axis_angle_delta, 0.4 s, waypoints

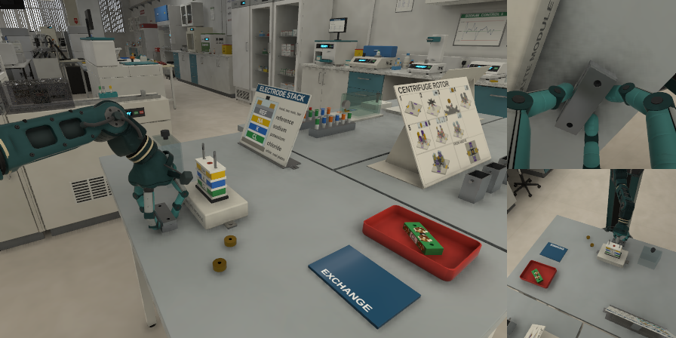R 408 176 16, 0 1 -100, -100 -7 0, 40, tips 0 -32 152, 23 13 150, -23 13 150. Base. Camera 328 -419 385, 44 80 -41, 88 -48 0

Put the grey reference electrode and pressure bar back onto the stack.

position: 0.0 0.0 0.2; gripper: 2.5; thumb: 0.0 1.4 -0.5; index: -0.8 -0.6 -0.3; middle: 0.7 -0.6 -0.3
base: 0.0 0.0 0.0
